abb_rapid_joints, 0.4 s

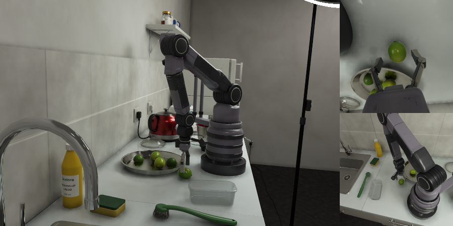R joints -4 54 145 0 -15 -124, 230 16 52, -7 -1 -100, 79 61 -6, 69. Camera 937 918 457, -56 -81 -16, -83 56 3
MoveAbsJ [-4.1,54.3,144.9,0.5,-15.0,-124.3], vmax, fine, tool0;
g_MoveTo 69.0;

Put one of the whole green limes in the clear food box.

MoveAbsJ [-4.2,58.7,144.9,0.6,-21.6,-124.3], vmax, fine, tool0;
g_MoveTo 58.0;
